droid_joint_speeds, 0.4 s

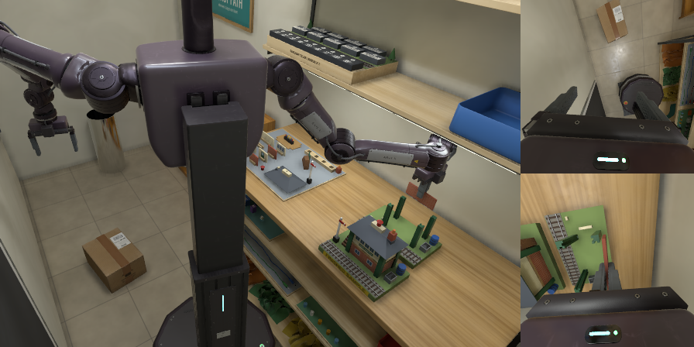R joints -12 37 124 57 -65 -100 -66, -71 -737 165, 0 -2 -100, 25 -97 2, 4. L joints -49 121 13 95 -48 17 118, 436 461 209, 0 0 -100, 0 -100 0, 110. Torso joints 896. Base. Camera -814 142 941, 76 -28 -59, -31 -95 5

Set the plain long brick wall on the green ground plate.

[-0.05, 0.01, 0.14, -0.04, -0.09, -0.08, -0.18, 1.00, 0.00, 0.00, 0.00, 0.00, 0.00, 0.00, 0.00, 0.00, 0.000, 0.000, 0.000, 0.000]
